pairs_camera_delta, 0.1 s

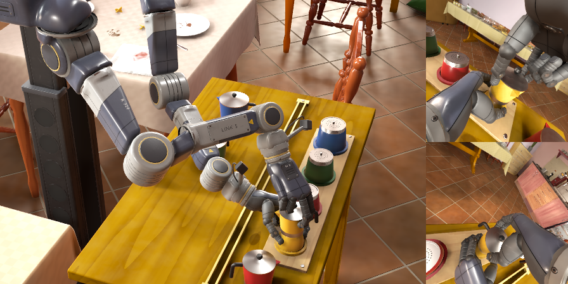R 190 165 1561, 0 81 58, 53 50 -69, 57, tips 14 10 124, 24 82 125, 7 82 125, -10 43 56, -22 42 51. L 187 224 1599, 35 86 -38, -91 23 -34, 47, tips 15 -17 124, 24 -77 126, 7 -83 126, -11 -43 56, -22 -42 51. Base. Camera 1159, 0 -81 -59

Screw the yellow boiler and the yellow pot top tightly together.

R: position x=+0 y=-1 z=-1 rotation rx=+0.1 ry=+0.2 rz=+0.2 grip=-15 thumb thumb_x=+14 thumb_y=+48 thumb_z=-15 index index_x=-3 index_y=-24 index_z=-5 middle middle_x=-1 middle_y=-23 middle_z=-6 ring ring_x=+0 ring_y=-1 ring_z=+0 little little_x=+1 little_y=+0 little_z=+0 | L: position x=-1 y=-2 z=+2 rotation rx=+0.6 ry=-1.6 rz=-2.0 grip=-15 thumb thumb_x=+2 thumb_y=-15 thumb_z=-3 index index_x=-1 index_y=+9 index_z=-1 middle middle_x=+0 middle_y=+9 middle_z=-2 ring ring_x=+0 ring_y=+0 ring_z=+0 little little_x=+1 little_y=+1 little_z=+1 | base forward=+0 left=+0 turn_left=+0.0
